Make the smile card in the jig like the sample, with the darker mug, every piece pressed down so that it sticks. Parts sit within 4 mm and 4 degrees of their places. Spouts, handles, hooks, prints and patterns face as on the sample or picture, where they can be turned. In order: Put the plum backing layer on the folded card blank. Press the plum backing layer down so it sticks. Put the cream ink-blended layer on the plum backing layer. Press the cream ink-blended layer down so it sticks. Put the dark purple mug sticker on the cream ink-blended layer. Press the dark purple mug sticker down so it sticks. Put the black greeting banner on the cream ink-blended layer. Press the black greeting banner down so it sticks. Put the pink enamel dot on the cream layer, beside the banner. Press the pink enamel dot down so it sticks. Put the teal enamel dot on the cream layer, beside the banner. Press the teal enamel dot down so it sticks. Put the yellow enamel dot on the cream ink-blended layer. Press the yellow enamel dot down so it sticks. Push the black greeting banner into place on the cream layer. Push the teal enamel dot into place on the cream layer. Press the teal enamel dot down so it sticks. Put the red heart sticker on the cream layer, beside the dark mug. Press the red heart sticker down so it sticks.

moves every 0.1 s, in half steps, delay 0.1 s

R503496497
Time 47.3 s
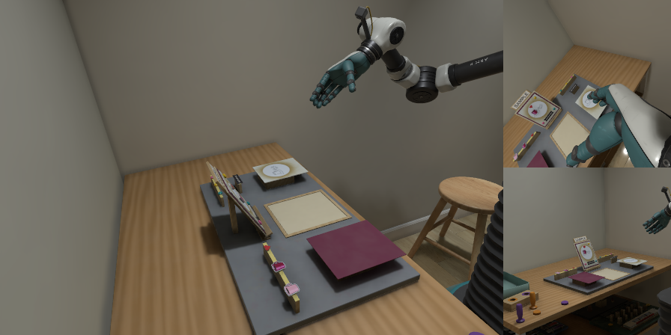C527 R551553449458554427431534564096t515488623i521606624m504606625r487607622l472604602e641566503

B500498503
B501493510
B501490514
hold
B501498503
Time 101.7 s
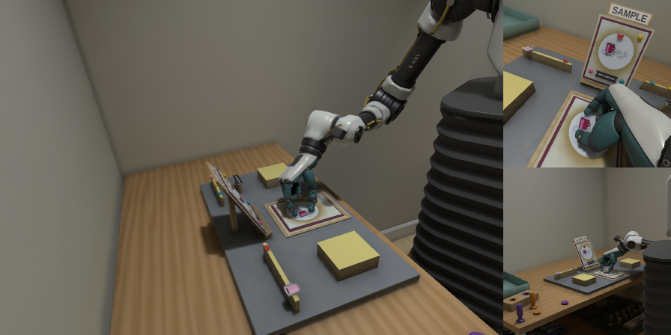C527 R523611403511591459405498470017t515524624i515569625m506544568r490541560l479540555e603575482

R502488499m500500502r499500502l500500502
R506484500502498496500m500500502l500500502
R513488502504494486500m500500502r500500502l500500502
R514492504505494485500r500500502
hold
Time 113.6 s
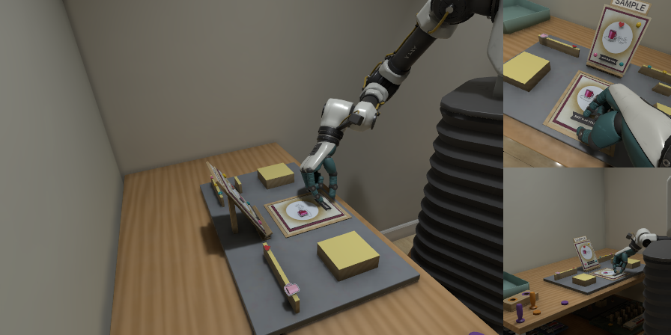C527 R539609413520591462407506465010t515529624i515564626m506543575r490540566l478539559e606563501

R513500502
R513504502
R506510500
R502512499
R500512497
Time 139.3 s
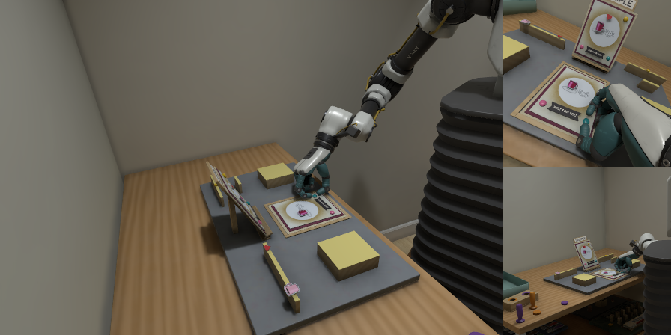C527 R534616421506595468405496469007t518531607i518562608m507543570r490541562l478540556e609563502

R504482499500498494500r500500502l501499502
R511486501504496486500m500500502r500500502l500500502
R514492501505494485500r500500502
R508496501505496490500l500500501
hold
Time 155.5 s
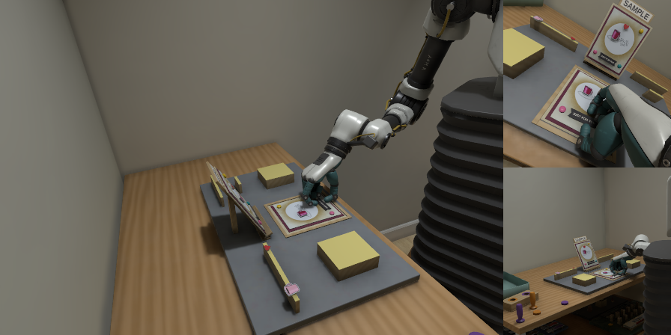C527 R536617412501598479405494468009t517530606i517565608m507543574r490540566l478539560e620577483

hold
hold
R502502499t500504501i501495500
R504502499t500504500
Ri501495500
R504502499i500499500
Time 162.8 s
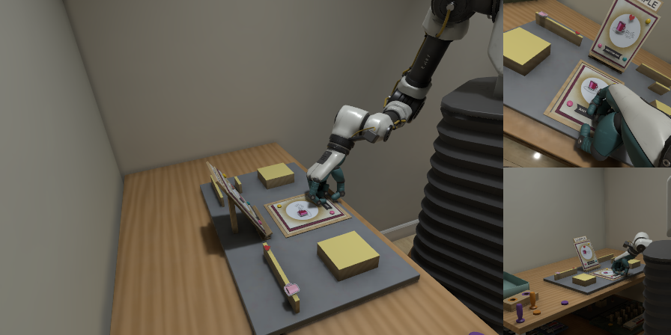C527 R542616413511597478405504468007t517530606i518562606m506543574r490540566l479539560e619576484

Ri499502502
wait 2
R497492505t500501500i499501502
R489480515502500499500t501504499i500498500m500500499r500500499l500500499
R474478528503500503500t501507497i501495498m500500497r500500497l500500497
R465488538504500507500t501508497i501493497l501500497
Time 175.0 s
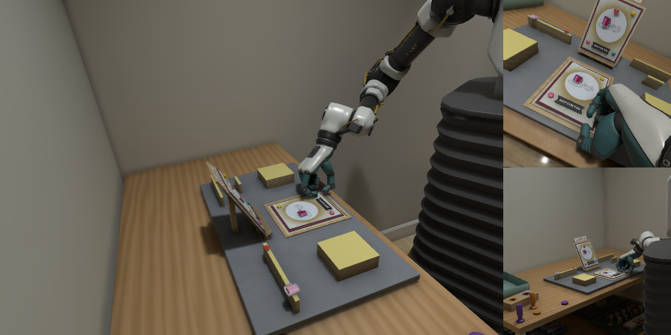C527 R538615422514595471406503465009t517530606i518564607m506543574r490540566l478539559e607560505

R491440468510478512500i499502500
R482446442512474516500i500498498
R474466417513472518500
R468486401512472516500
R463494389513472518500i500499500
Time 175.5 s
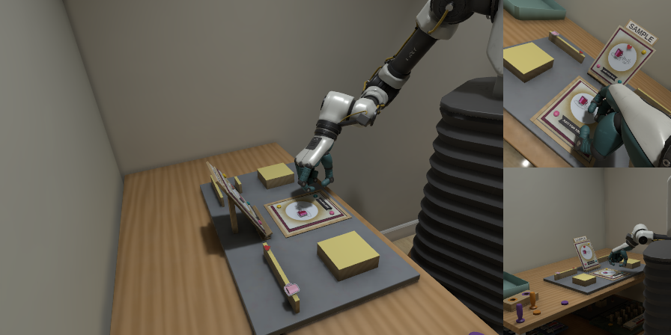C527 R534605411507598482415496447013t517527606i517568608m506543574r490540566l478539559e604566497

R462496385514470519500i500499500
R462496382514468519500
R459496385514468519500
R450494393513468521500
R441494403513468521500
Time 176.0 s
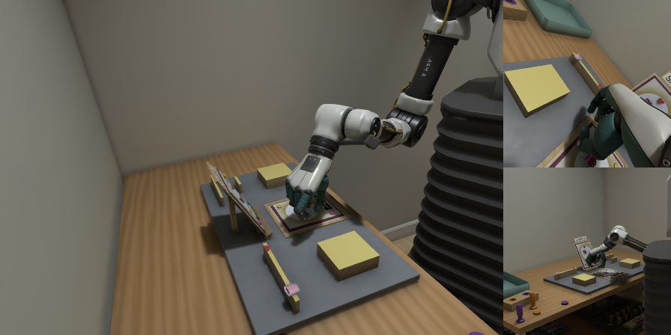C527 R524605384495600493432492427013t517528606i517567608m506543574r490540566l478539559e605582452

R427494428513470521500
R423496450513474518500
R424494470509478516500
R435494480506482513500
R450494485506486510500
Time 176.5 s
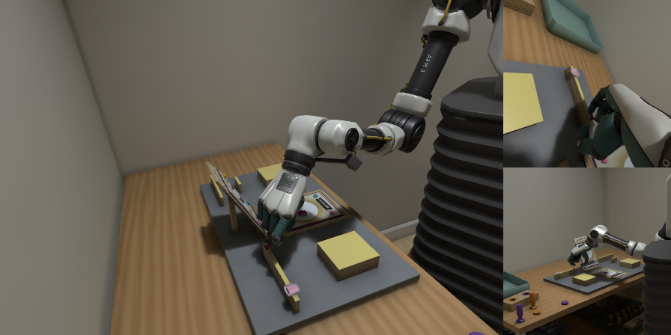C527 R506604369482598500452491413013t517528606i517567608m506543574r490540566l478539559e592576432

R464496489504488507500
R482496494
R494496500500498503500
hold
hold
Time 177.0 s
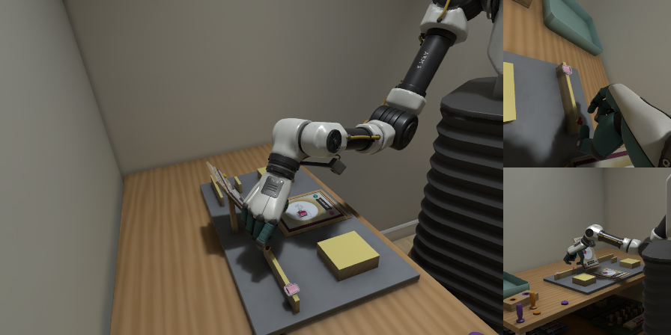C527 R499604368477597501458491410013t517528606i517567608m506543574r490540566l478539559e585572429

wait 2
R504496499
R506496500
hold
R504496502
hold
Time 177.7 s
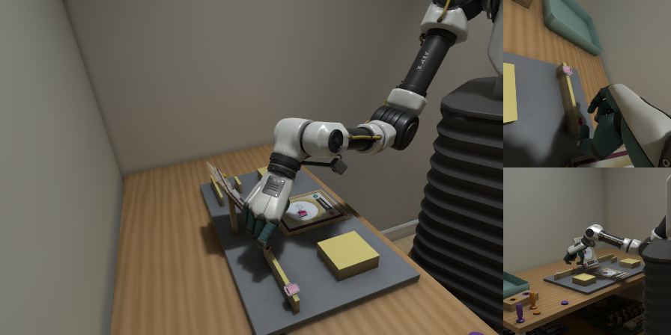C527 R499604368477597501458491410013t517528606i517567608m506543574r490540566l478539559e586573430

hold
R500508497
R500518494
R501524492
R499520493
R500512494
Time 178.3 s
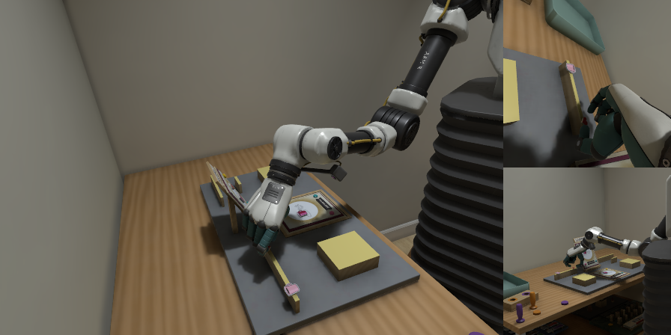C527 R499608367477597501458491410013t517528606i517567608m506543574r490540566l478539559e586573429

hold
hold
hold
Rt500504500i501495500
hold
Rt500504500i501495500
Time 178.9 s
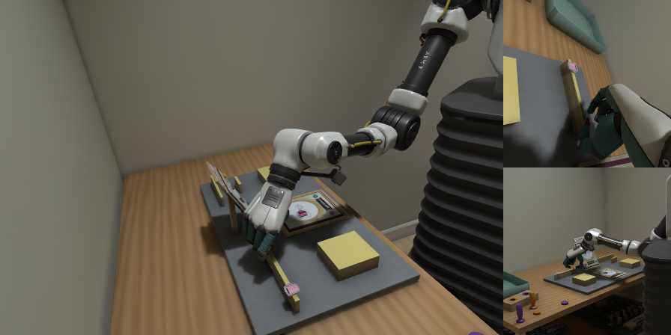C527 R499609366477597501458491410010t517529606i518565608m506543574r490540566l478539559e586573428

Ri500495500
Rt500502500i500495500
Rt500498500i500495500
Rt500496500i501495500
Ri501495500
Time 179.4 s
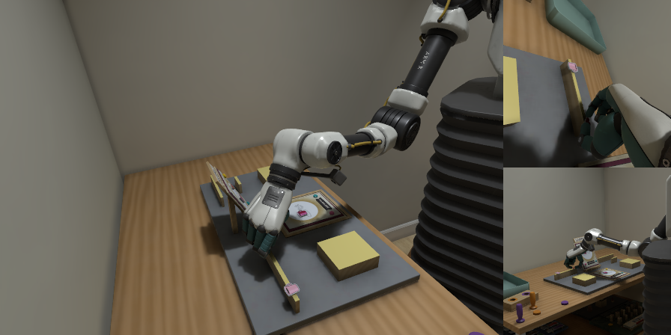C527 R499609366477597501458491410004t517532606i518558608m506543574r490540566l478539559e586573428

Rt500501500i500498499
Rt500504499i500498498m500500498r500500498l501500499
Rm500500497r500500497l501500498
R501496502t500503499i500498499m500500497l500500497
Rm500500497r500501498
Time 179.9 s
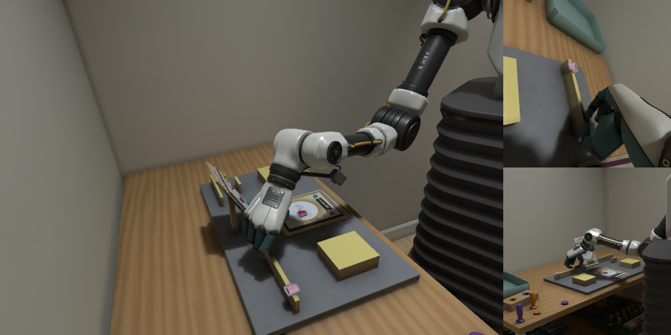C527 R499609366477597501458491410003t518532606i518556608m506543572r490540564l479539558e586573428

Rr500501498l500501498
Rt500501499m500500498
hold
hold
R507478502
R515462505
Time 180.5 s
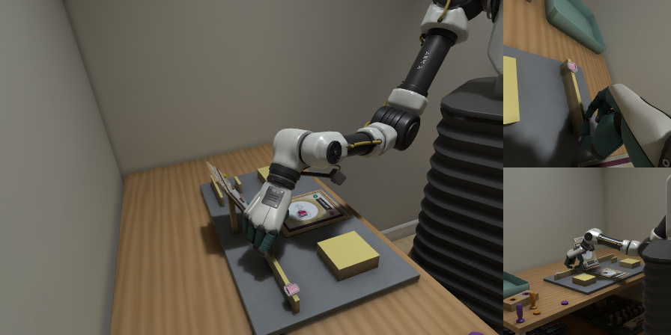C527 R499609366477597501458491410002t518533606i518557609m506543568r490541561l479540555e586573428

R541460523
R571476542500498500500
R589492561
R587498573
R559504589502498499500
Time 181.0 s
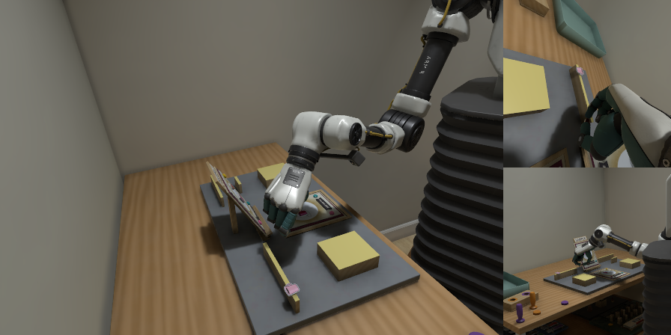C527 R512603375477597500459490409002t518533606i518557608m506543568r490541561l479540555e594578437

R528506600
R502508601502496499500
R492514594
R489526570
R492538546
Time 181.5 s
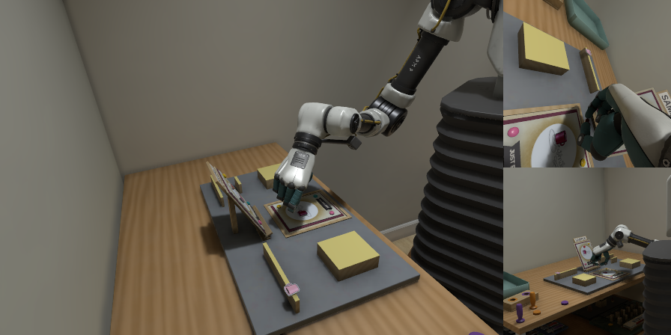C527 R516606398477597501461491408002t518533606i518557608m506543568r490541561l479540555e596578466

R497542521
R501536507500498500500
R502522499
R502508499
Ri501496498r499500499
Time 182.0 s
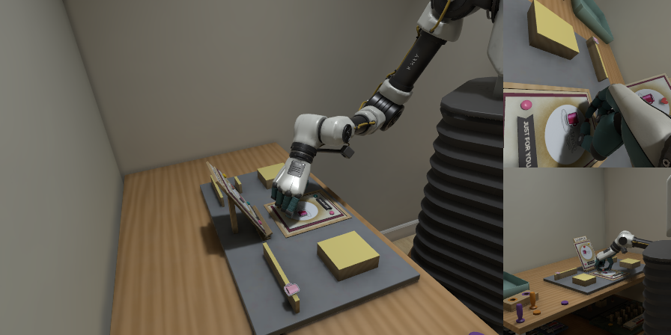C527 R515615403478597500462491408002t518533606i518557608m506543568r490541561l479540555e597576473

hold
hold
R500500500500502500500
R500502500
R500502500500502500500
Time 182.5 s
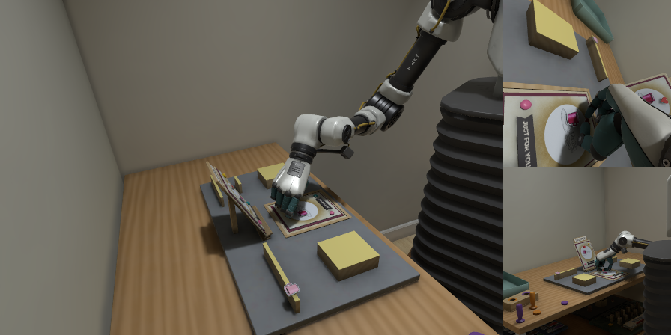C527 R515615403478597500461491408002t518533606i519556608m506543568r490541561l478540555e597576473

hold
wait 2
Ri500498499
Rt499500500i500499500
Rt500498500i500502500
Rt500495502i500504500
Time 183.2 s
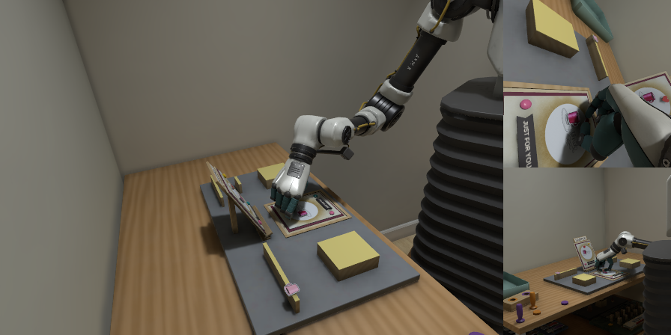C527 R515615403478597500460491409002t517533606i519556609m506543568r490541561l478540555e597576473

Rt500496500i499507500m500500501r500500501
Rt500500499m500500503r500500502l500500502
Rt500502499i499503499m500500504r500499503
Rm500500504r500499503
R502494499r500500502l500500502
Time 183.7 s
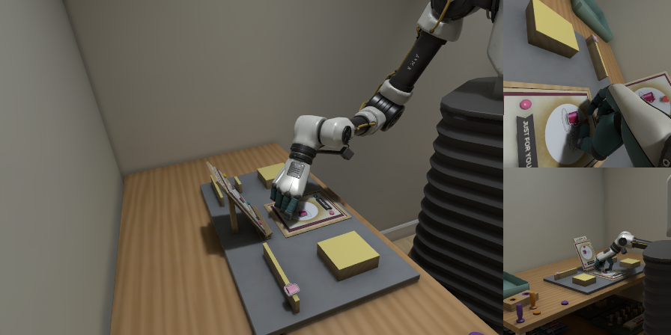C527 R515615403478597500460491409008t518530606i518563608m506543571r490540563l478540557e597576473

R502486499r500500502
R501484502509502498500i500499500
R504486507522506492500m500501501l501499501
R505490509525506489500r500500501
hold
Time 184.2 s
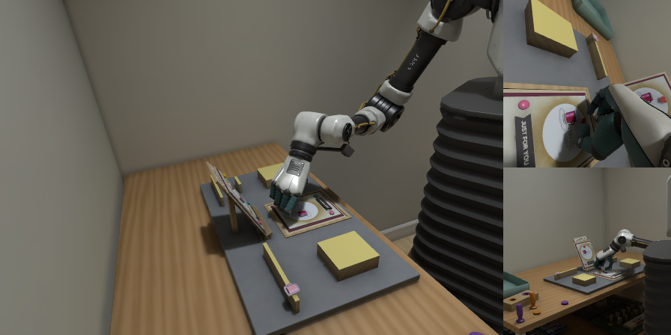C527 R515613404481598509458500409008t518531606i518563608m506543574r490540566l478540559e595577468

hold
hold
hold
R503498510
R506498519
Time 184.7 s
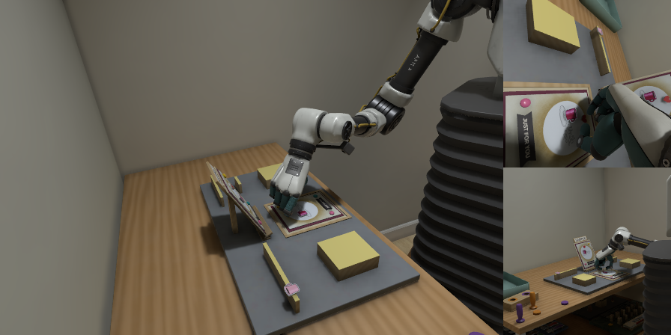C527 R515613405483598513458505410008t518531606i518563608m506544574r490540566l479539559e595577468

R507506518
R505512506
R503516500
R500512497
hold
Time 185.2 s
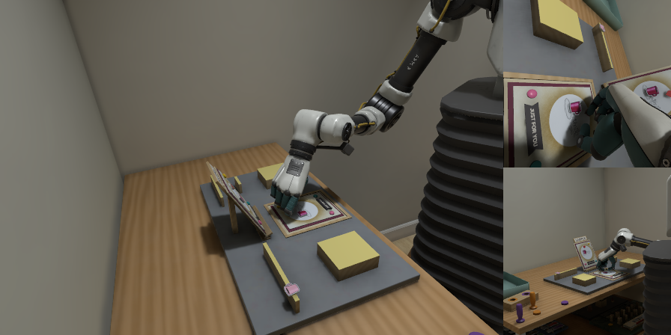C527 R516615408483598513458504410007t518531606i518562607m506544574r490540566l479539559e596576471

R503508500
Ri500502502
hold
Ri499502503
R503496500502504499500t499489500i498516502
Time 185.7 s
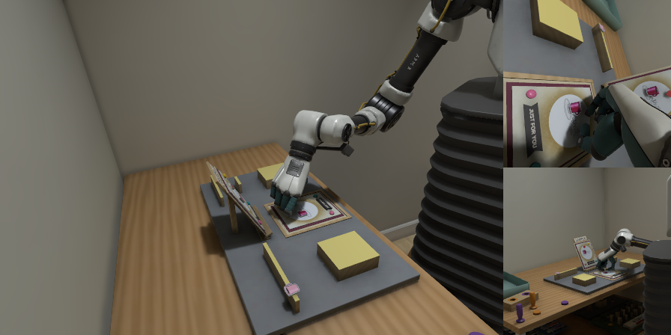C527 R516615408482598512458503409007t518531606i518562606m506544574r490540566l479539559e596576471

R503478500500510497500t497481507i496527507
R505454506496518498500t496483507i496529507
R509432516494528500500t498490505i497521505
R516426537494532500500t500496501i500500502
R524434556493532498500i501492500
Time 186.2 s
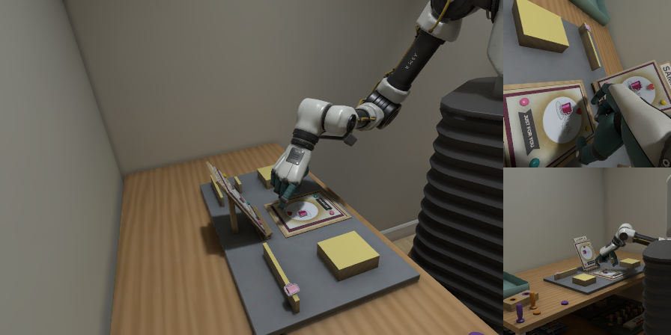C527 R517606410485598512445502416042t514512613i514593614m506544574r490540566l479539559e595575475

R526446564493528498500i501490500
R527456562493526498500
R522464547494522500500
R519470537496518498500
R513480521
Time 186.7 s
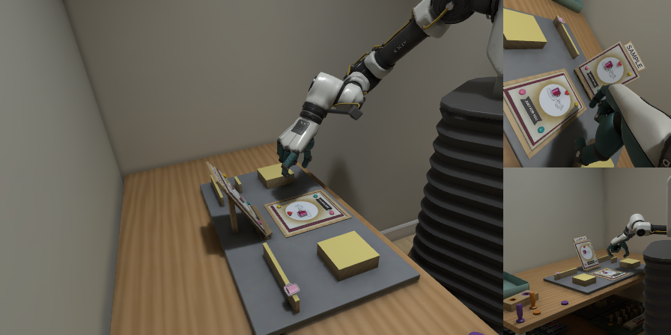C527 R522595424488599509428498430038t515511613i515583615m506544574r490540566l479539559e590555502

R507490508499504498500
hold
hold
hold
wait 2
R499500496
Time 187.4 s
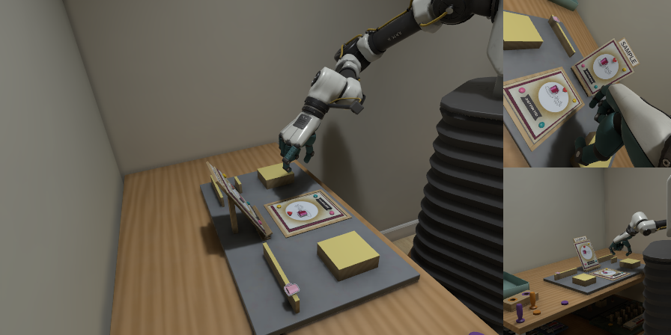C527 R524593426489599509426498433038t515511613i515583615m506544574r490540566l479539559e584540510

hold
hold
hold
R484500500505504503500
R466504503508508506500
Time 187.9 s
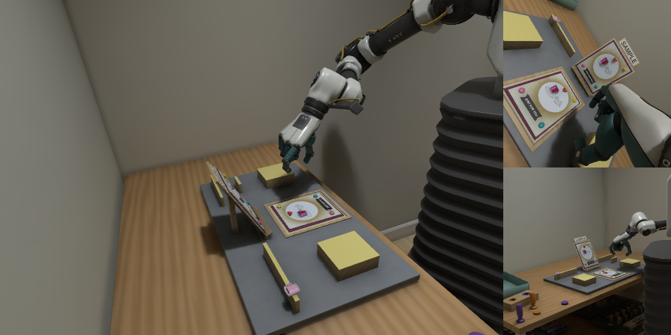C527 R523594426489599509426498433038t515511613i515583615m506544574r490540566l479539559e585542510

R444510506513514510500
R433512508519516513500
R428514509519518513500
R430512510519516513500
R437510509516514513500
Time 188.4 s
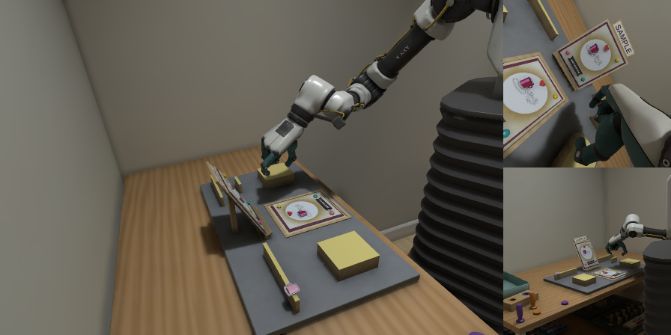C527 R509597429483596522419499442038t515511613i515583615m506544574r490540566l479539559e590563492

R447508509515512511500
R458506507512512511500
R468504506509510508500
R483502502
hold
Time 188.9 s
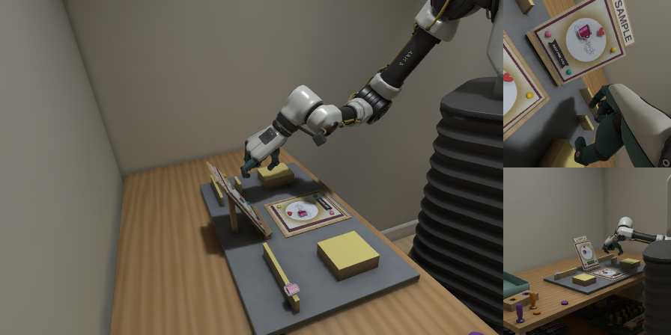C527 R497599431479592534414498450038t515511613i515583615m506544574r490540566l479539559e589571477

R500498500501500502500
R502496499
hold
hold
hold
hold
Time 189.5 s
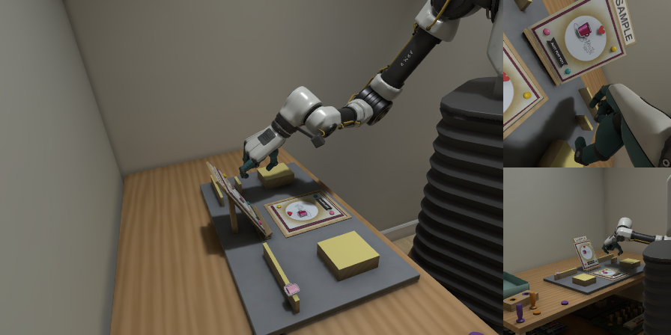C527 R496599431478591534414498450038t515511613i515583615m506544574r490540566l479539559e589572476

R503494500
hold
hold
hold
hold
hold
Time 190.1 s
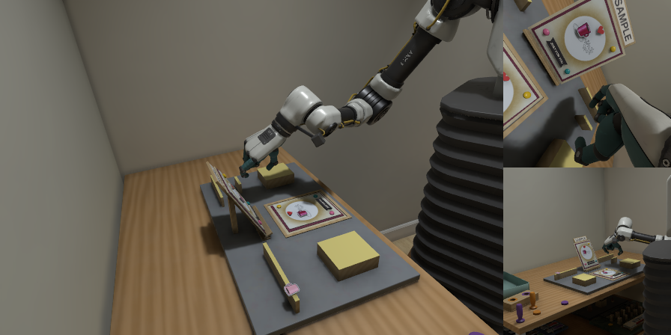C527 R497599432478591534414498450038t515511613i515583615m506544574r490540566l479539559e589571476

hold
hold
hold
hold
hold
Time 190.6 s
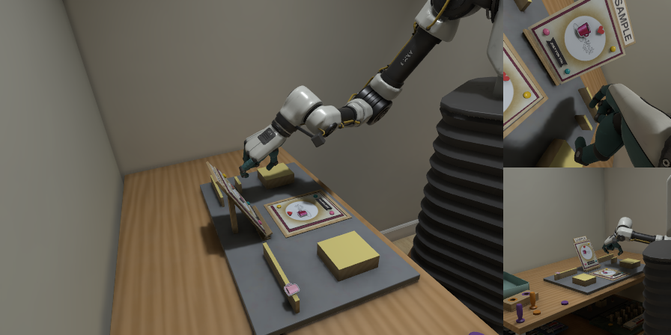C527 R497599432478591534414498450038t515511613i515583615m506544574r490540566l479539559e589571476

done
